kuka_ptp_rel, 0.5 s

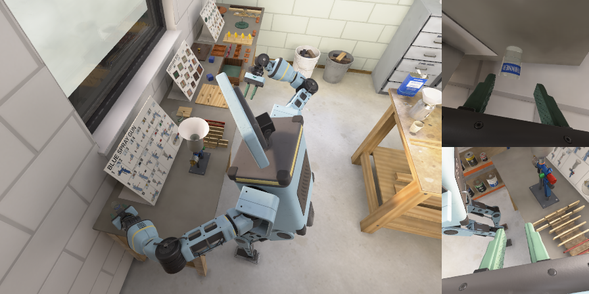R joints 115 111 -66 117 -33 95 -64, 262 -410 1165, 9 73 -67, 99 -11 1, 30. L joints 109 52 -116 75 72 -4 -156, 704 364 882, 79 -29 -54, 35 94 1, 60. Torso joints 437. Base. Camera 38 642 2079, 21 -57 -79, -94 -35 1

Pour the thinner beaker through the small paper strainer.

R: PTP_REL {A1 -0.06, A2 -0.03, A3 -0.10, A4 -0.05, A5 -0.05, A6 -0.04, A7 -0.08}
L: PTP_REL {A1 -0.20, A2 -1.03, A3 -0.76, A4 -1.29, A5 2.06, A6 0.80, A7 -1.45}
